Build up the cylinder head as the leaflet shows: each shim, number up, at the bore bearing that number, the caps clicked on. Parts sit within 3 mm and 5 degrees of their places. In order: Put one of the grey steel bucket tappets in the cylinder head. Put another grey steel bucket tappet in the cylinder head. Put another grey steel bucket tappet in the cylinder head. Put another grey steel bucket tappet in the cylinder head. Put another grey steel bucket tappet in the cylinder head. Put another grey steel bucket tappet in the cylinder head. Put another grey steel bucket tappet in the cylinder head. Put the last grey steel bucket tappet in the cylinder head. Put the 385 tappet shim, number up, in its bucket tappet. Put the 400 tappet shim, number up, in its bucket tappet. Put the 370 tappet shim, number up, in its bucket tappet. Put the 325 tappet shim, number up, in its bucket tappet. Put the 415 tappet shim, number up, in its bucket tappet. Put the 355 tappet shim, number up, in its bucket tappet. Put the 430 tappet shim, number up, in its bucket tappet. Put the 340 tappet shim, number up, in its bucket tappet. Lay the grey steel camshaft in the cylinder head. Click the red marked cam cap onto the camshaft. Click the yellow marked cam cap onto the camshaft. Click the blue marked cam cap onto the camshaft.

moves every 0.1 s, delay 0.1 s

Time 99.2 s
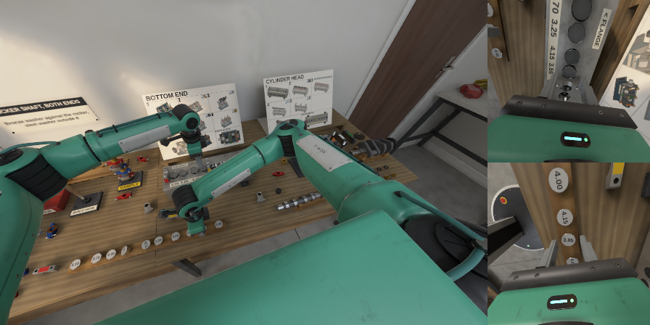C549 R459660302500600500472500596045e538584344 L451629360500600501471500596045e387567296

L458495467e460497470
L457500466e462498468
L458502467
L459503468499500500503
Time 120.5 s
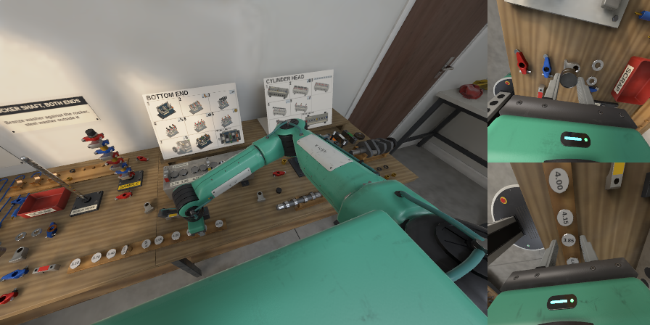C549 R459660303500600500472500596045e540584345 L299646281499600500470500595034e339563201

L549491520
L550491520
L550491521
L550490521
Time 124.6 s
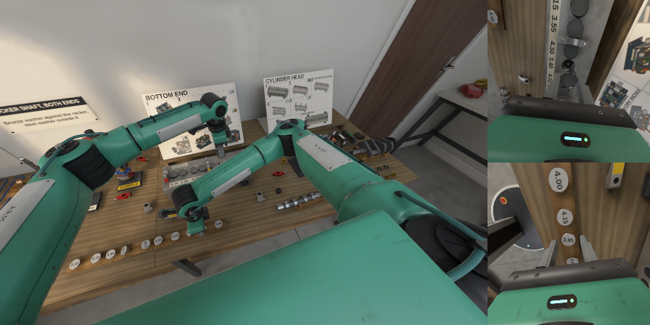C549 R459660302500600500472500596045e539584344 L475626369500600500470500595034e408570305

hold
hold
hold
L501507498500501501500
L501517497
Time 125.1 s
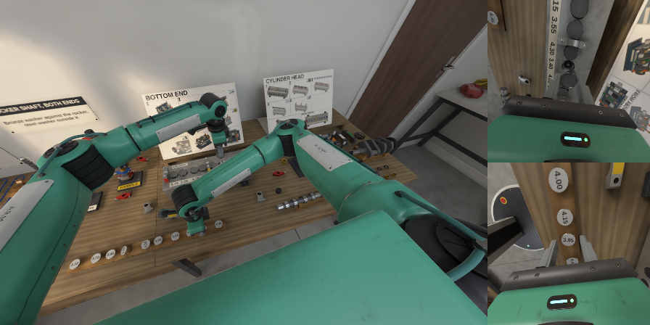C549 R459660302500600500472500596045e539584344 L474626369500600500470500595034e408570305

L501526498
L500529499
L500523499e504511499
L500515499e503506499
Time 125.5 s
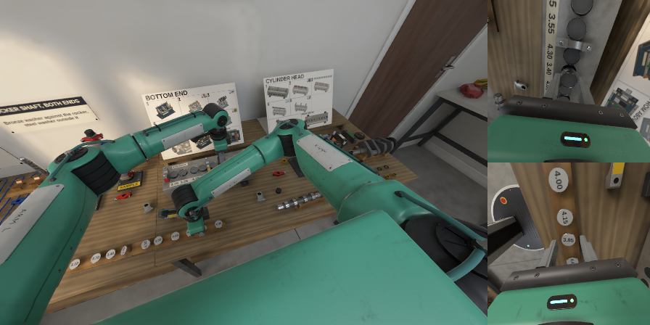C549 R459660302500600500472500596045e539584344 L475637369500600500471500596034e409575304

L500511499e502504499
L500510498e503505500
L500505498e503506500
L500501499e502502500
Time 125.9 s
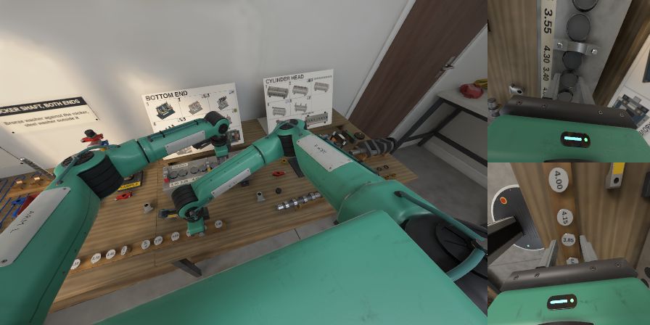C549 R459660302500600500472500596045e538584344 L475643369499600500471500596034e410578304

Le502501500
hold
hold
L500499499500500500511
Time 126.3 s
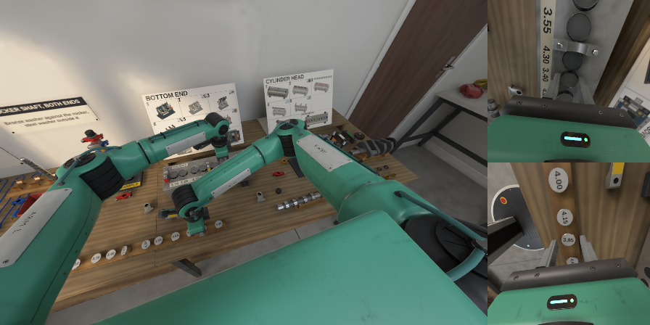C549 R459660302500600500472500596045e538584344 L475644369500600500471500596034e410579304

hold
hold
hold
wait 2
R500499500500499500500 L500490499
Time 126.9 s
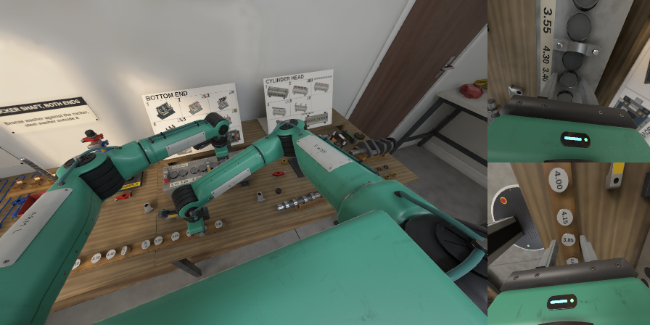C549 R459660302500600500472500596045e538584344 L475644369500600500471500596045e410579304

L499480498
R501499500500499500500 L498466497
L493458494
L478466485e473483493
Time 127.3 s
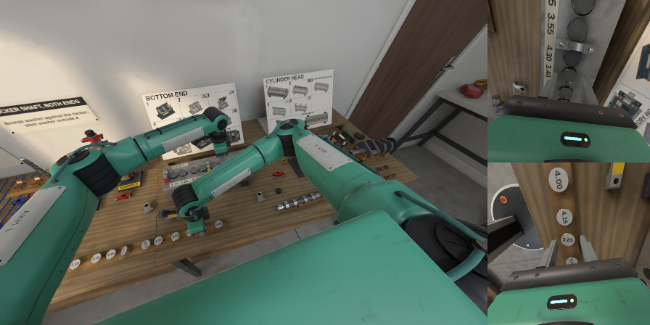C549 R459660302500600500471500596045e539584344 L474635368500600500471500596045e408575304

L463480476e459489485
L454490472
L453493471
L454495471
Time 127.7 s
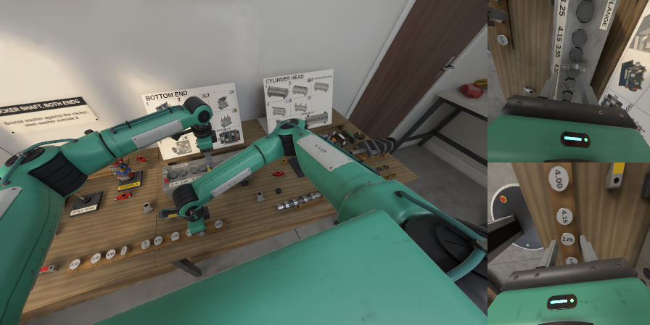C549 R459660303500600500471500596045e539584344 L460625360500600500471499596045e392569298

L454495471
L454495471e459497467
L454495471e462495466
L454495471e464495464
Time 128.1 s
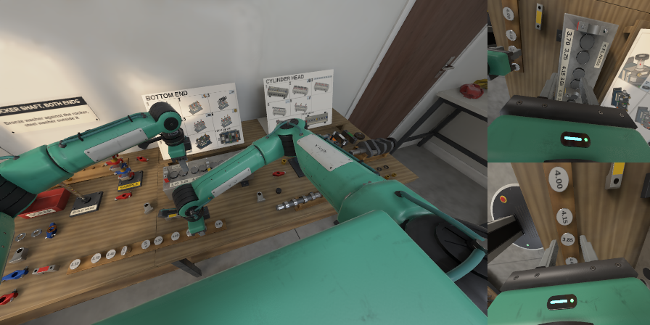C549 R459660303500600500471500596045e539584344 L440623348500600500471500596045e372569285

L454494471
L455494472
L455494472
L455495471
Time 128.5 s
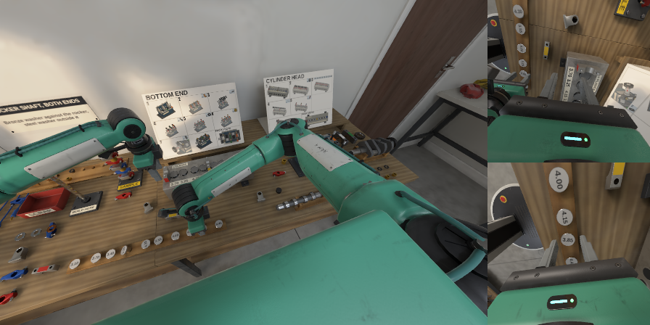C549 R459659303500600500471500596045e539583344 L419620336500600500471500596045e357566268

L455494472e478494458
L455494472e479492455
L456494472
L455494471
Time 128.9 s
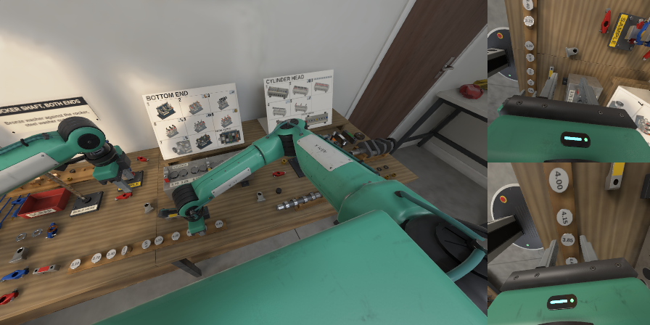C549 R459660303500600500471500596045e539584344 L398618324500600500471500596045e346564248

L455494472
L456494473500500500500
L459495474
L470496480
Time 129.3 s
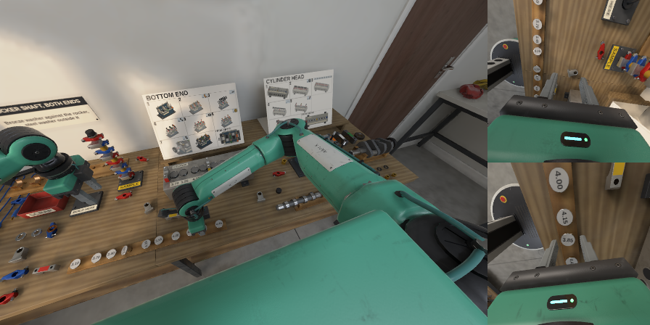C549 R459660303500600500471500596045e540584344 L377616312500600500471500596045e340562227

L482497487
R501500500 L492498494
hold
hold
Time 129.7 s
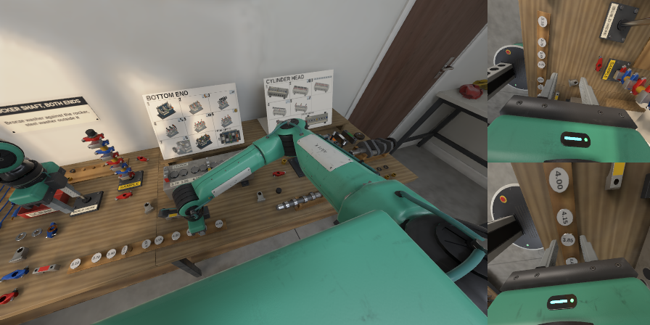C549 R459660303500600500471500596045e540584345 L368615306500600500471500596045e338561218

hold
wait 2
L502498500
L503498500
hold
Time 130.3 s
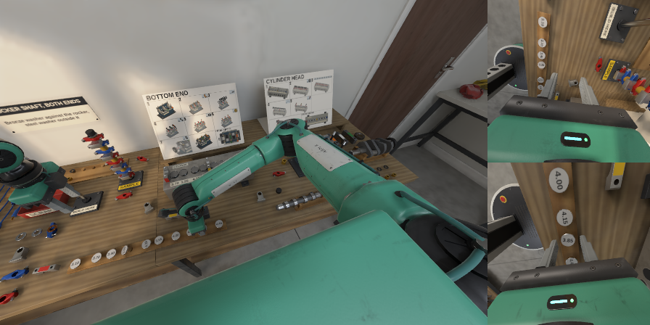C549 R459660303500600500471500596045e539584344 L368615306500600500471500596045e338561218

hold
hold
R503502499
R504506498
R503507498
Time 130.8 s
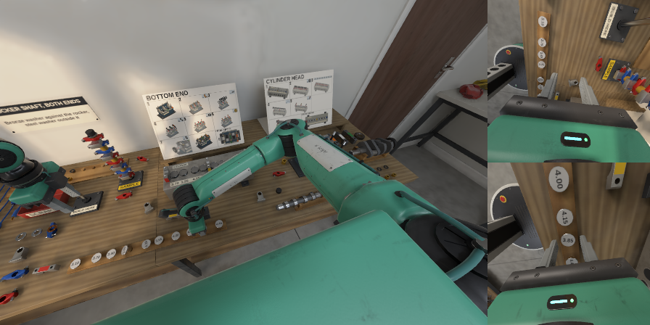C549 R460661303500600500471500596045e540584344 L368615306500600500471500596045e339561218

R502507499
hold
R501501499
R501499499500500500496
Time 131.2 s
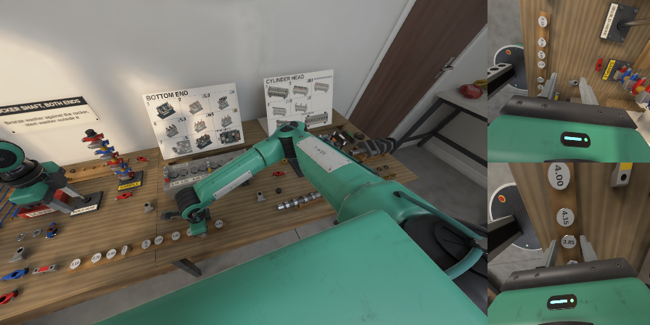C549 R460663303500600500471500596045e540586344 L368615306500600500471500596045e338561218

hold
R501499500
R501500500501500500483
hold
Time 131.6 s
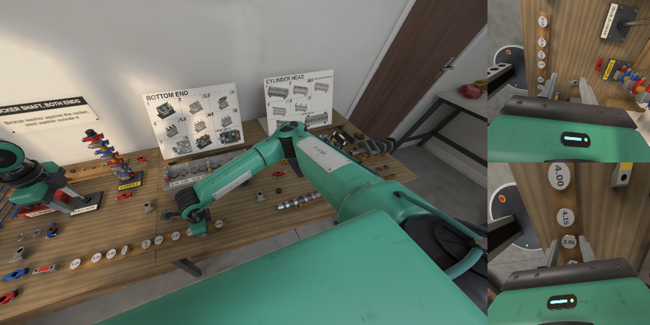C549 R460663303500600500471500596031e540586344 L368615306500600500471500596045e338561218

hold
hold
R501499499500500501492
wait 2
R501492500
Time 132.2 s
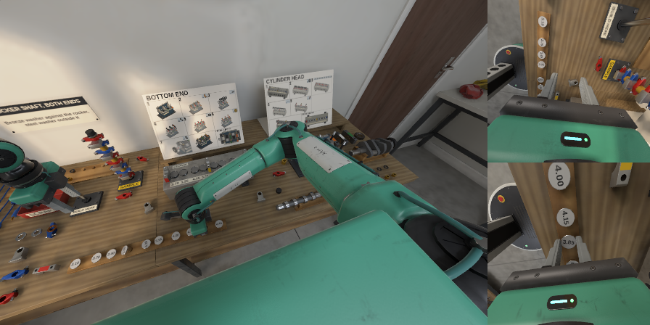C549 R460663303500600500471500596029e540586344 L368615306500600500471500596045e338561218

R501482500
R502469503
R505460508
R512466522
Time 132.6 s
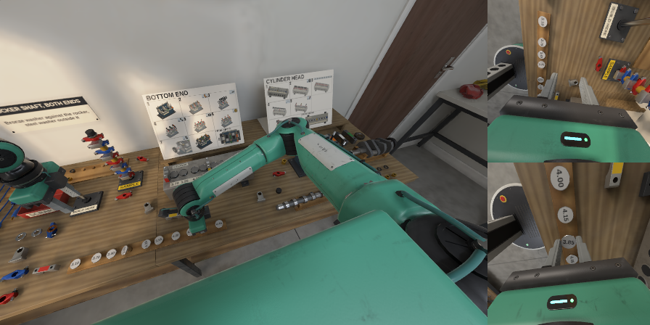C549 R460656303500600501471499596029e541582345 L368615306500600500471500596045e339561218

R520478536
R523484544
R523487545
R523488545
